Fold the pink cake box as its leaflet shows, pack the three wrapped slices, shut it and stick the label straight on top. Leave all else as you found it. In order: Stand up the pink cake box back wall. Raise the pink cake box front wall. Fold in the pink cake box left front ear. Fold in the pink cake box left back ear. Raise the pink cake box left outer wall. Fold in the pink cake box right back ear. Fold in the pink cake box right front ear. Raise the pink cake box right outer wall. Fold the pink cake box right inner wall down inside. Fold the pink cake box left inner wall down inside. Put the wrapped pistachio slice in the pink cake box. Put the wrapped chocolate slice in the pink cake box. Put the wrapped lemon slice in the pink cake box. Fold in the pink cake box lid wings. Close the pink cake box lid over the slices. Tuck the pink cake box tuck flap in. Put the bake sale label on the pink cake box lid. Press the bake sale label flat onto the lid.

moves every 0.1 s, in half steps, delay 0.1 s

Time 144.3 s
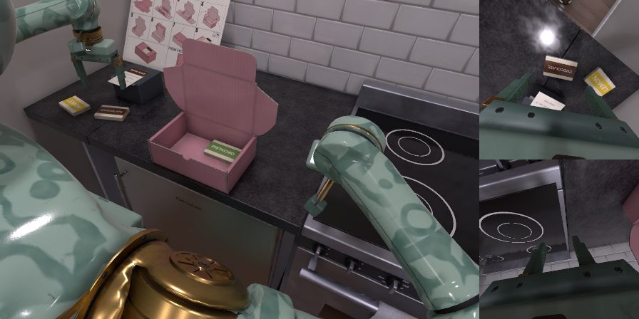C542 R554604356527578557410500543050e566582261 L404609445499600500401499513104e352565397

L497576497e494546495
L497594497
L499586498
L499570498
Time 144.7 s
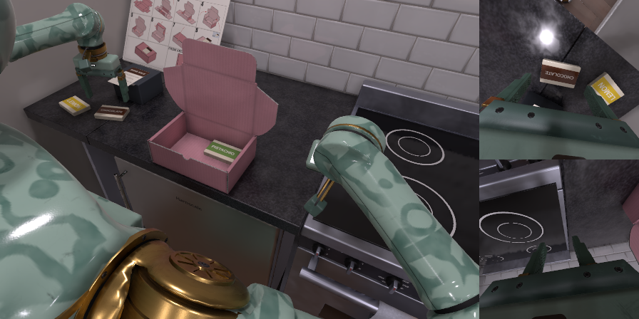C542 R553604356527578557410500543050e566582261 L404624445499600500401499513104e351575396

L499548498500500500497
L499524498500500500496
hold
L499498498502500499497
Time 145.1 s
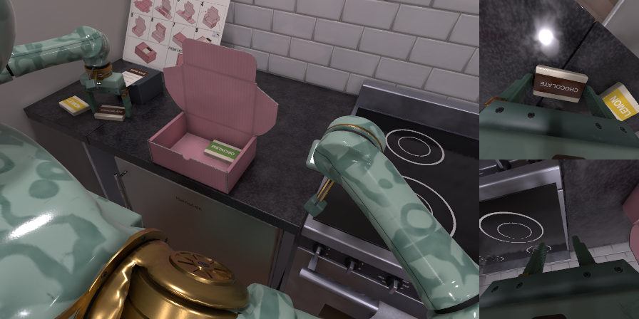C542 R553604356527578557410500543050e566582261 L404633445499600499401499513100e351578396

L500498500
L500500500500500500497
hold
L499498498500500500497
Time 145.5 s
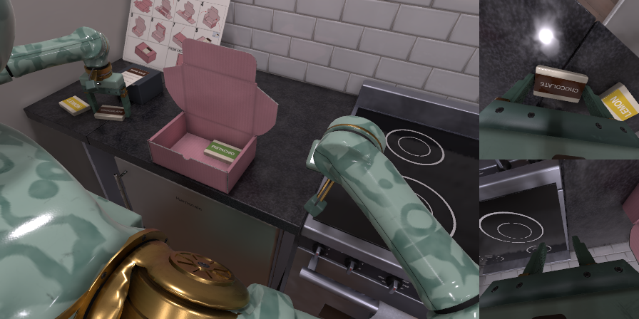C542 R553604356527578557410500543050e566582261 L404633445499600500401499513094e351578396

hold
L500498500500500500497
hold
hold
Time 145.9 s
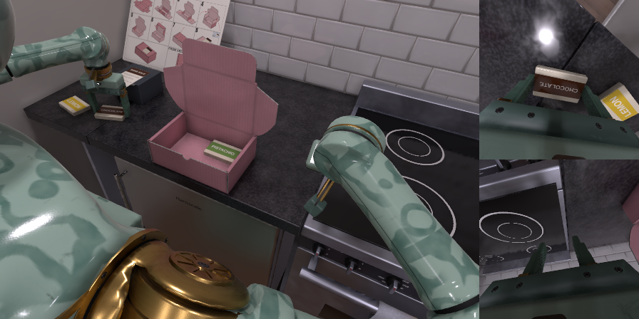C542 R553604356527578557410500543050e566582261 L404633445499600500401499513090e351578396

L499492498
L499454498
L500414500
L503394497502498499500
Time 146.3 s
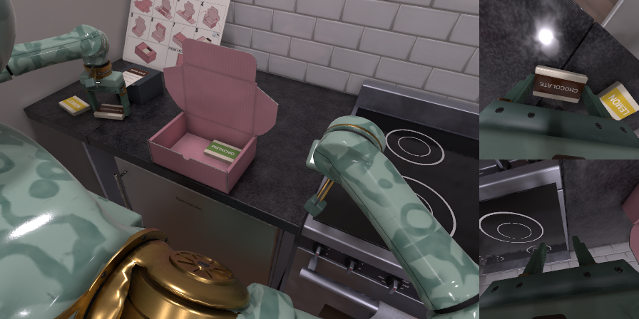C542 R553604356527578557410500543050e566582261 L404627445499600500401499513089e351574396

L512400490502494499500
L535420476504480501500
L559440460507468502500
L578464442507474502500
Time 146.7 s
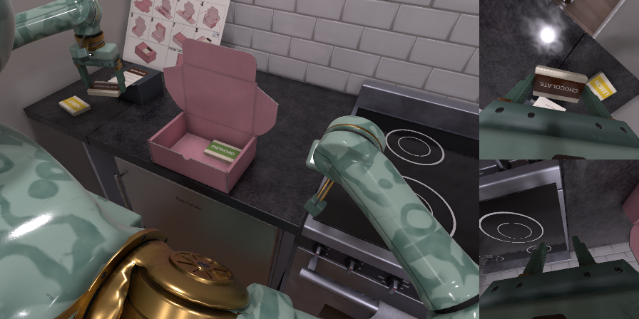C542 R553604356527578557410500543050e566582261 L409608442499600503400499503089e353564398

L589482430505490503500
L591496423503510503500
L592502418501526502500
L589506417499536503500
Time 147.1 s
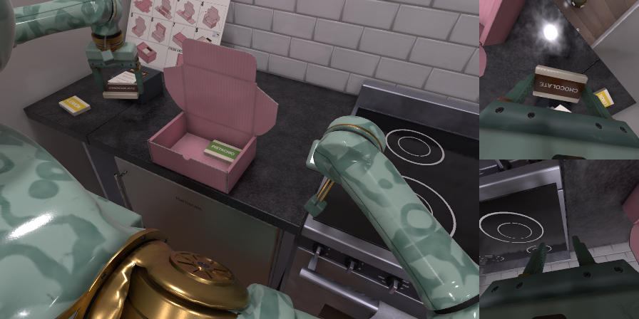C542 R553604356527578557410500543050e566582261 L428605427497600507400497501089e363560401

L589506417497540503500e571504513
L589506417496540501500
L589506417498538501500
L592506419498536501500
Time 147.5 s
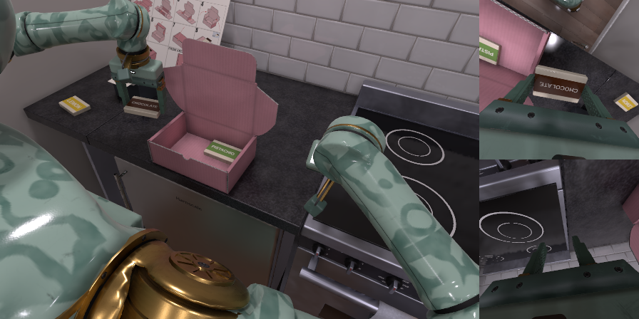C542 R554604356527578557410500543050e566582261 L447606410497600506404495528089e379560403

L594506420496532501500e593504496
L599506427496522499500e599510489
L603506436495512497500e599510481
L605506441492502496500e603510474
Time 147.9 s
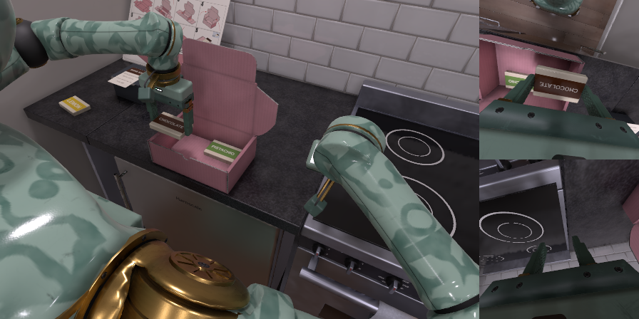C542 R554604356527578557410500543050e566582261 L467608394497600505412495547089e400561400

L601506447492498494500
L565504467
hold
L501498502499498498500
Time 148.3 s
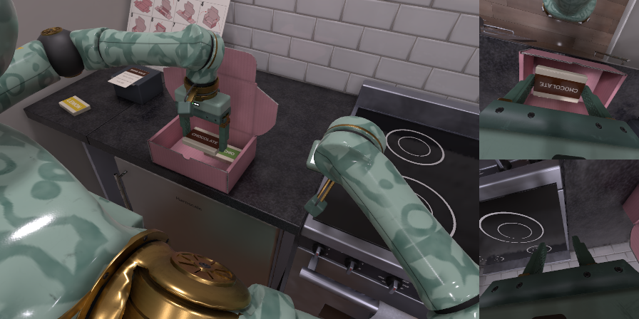C542 R554604356527578557410500543050e566582261 L484609385499600501412499547089e414562396

hold
hold
hold
hold
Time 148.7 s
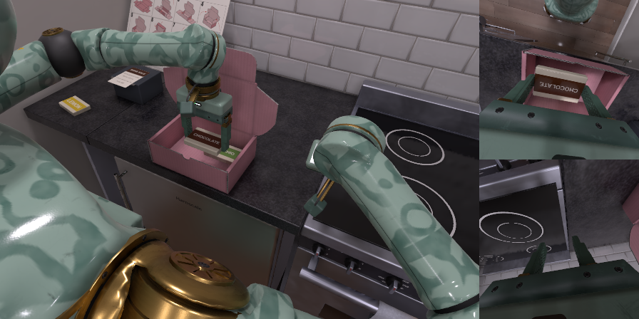C542 R554604356527578557410500543050e566582261 L484609385499600500412499547089e413562396

L496498501
hold
hold
hold
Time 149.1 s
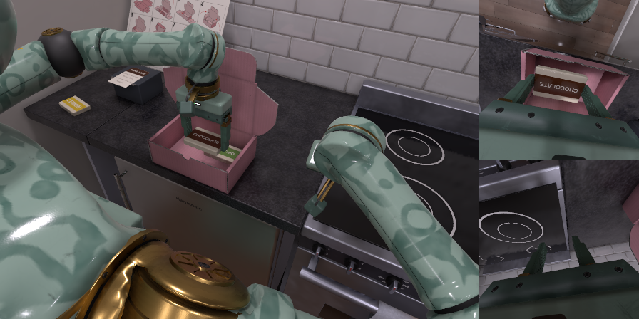C542 R554604356527578557410500543050e566582261 L484609385500600500411500547089e413562396

L502536506
L504576511
L504592511
L502582508e498566494
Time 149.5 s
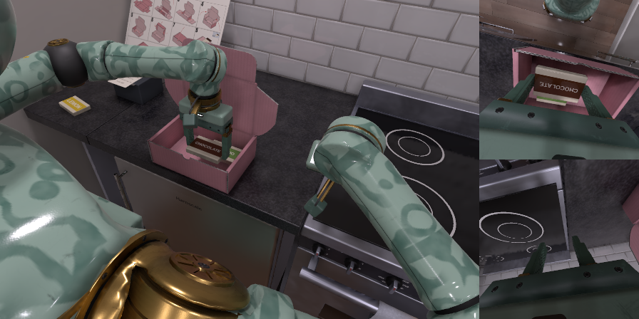C542 R554604356527578557410500543050e566582261 L485621387499600500411499547089e413571396

L501564502
L500546500502500499507
L500524500
hold
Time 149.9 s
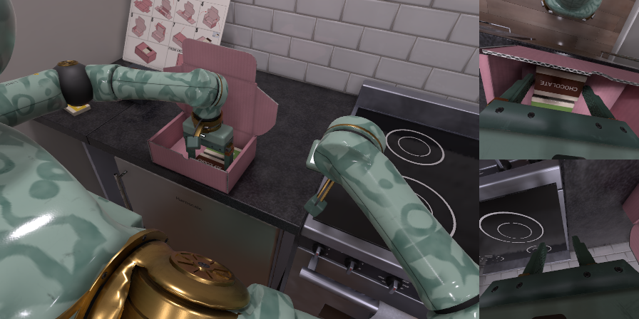C542 R554604356527578557410500543050e566582261 L485632388499600501411499547096e413579395

hold
L500490500
L500450500
L499408496500500500503
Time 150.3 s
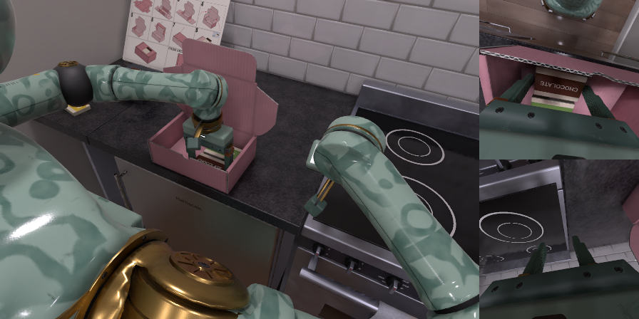C542 R554604356527578557410500543050e566582261 L485625388500600501412499547098e413577395

L490392480
L476400470500498500497
L452424486501492497500
L427448515503482495500e426462524
